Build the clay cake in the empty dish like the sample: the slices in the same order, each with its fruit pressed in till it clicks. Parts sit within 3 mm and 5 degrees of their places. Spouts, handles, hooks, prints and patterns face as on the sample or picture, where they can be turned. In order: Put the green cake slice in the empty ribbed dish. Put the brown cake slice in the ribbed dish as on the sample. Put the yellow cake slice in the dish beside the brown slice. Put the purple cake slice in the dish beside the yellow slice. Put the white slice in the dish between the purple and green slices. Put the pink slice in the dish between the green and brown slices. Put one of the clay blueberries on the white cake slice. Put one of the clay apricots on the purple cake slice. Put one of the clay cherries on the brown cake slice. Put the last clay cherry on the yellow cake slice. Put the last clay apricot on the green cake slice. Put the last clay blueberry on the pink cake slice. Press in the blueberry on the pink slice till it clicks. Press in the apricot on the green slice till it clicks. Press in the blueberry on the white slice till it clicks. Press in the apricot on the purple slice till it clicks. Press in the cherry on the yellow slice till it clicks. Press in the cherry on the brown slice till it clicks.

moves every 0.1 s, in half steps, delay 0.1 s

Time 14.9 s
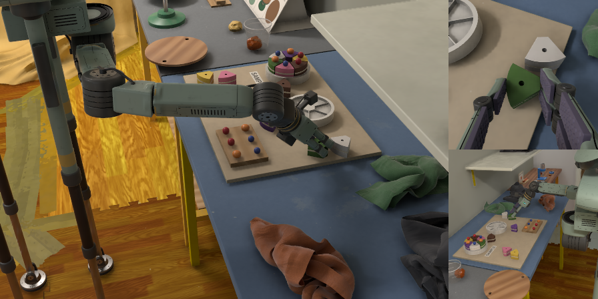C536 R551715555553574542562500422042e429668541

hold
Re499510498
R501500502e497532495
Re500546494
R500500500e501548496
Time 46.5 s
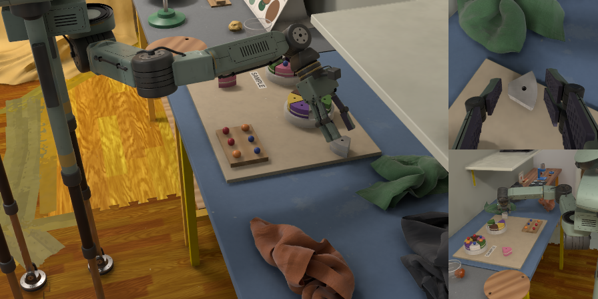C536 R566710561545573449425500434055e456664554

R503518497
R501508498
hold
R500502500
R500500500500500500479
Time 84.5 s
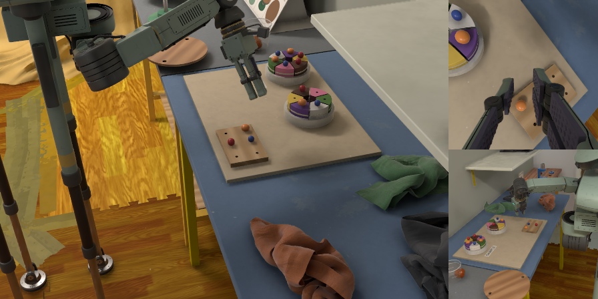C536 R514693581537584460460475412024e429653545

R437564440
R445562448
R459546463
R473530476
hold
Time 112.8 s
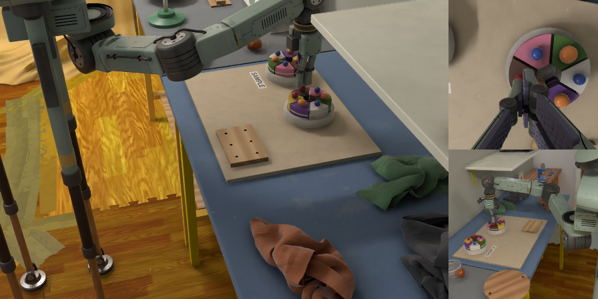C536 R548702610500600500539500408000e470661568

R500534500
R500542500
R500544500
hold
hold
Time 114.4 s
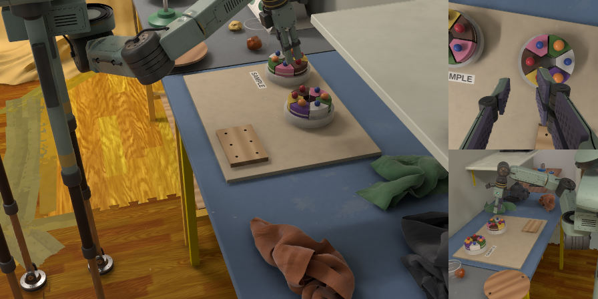C536 R536680610528595511539499408038e451655554

R456498499515498469533e431558450
R459504501513498472500
R465508501512500476500
R475506500509500485500
R486506502504500493500
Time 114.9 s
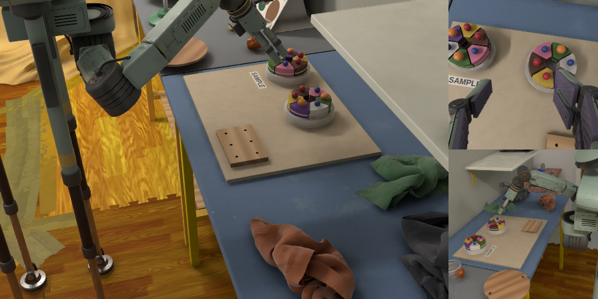C536 R525678611554581522539499408080e432668542

hold
R500502500502500499500
hold
hold
hold
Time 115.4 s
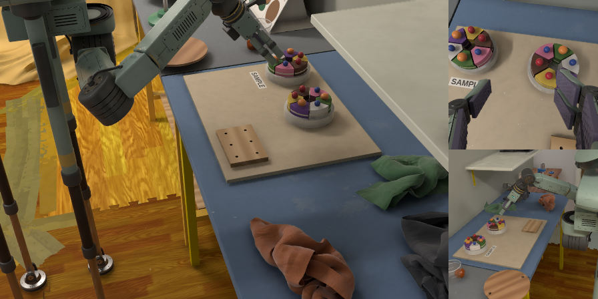C536 R523679611557579524539500408080e430672540

hold
hold
hold
hold
hold
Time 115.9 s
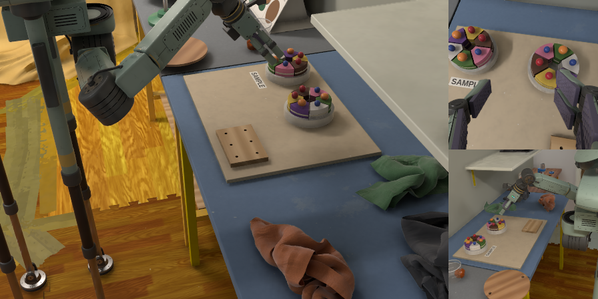C536 R523679611557579524539500408080e430671540

hold
hold
hold
hold
hold
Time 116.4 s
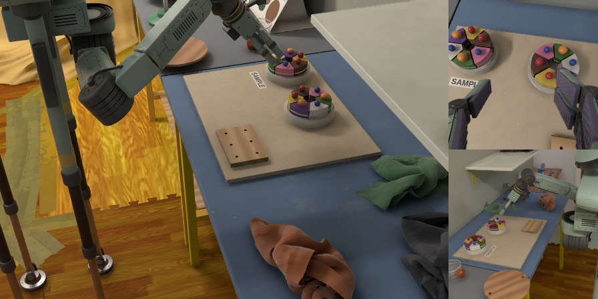C536 R523679611557579524539500408080e430671540

done
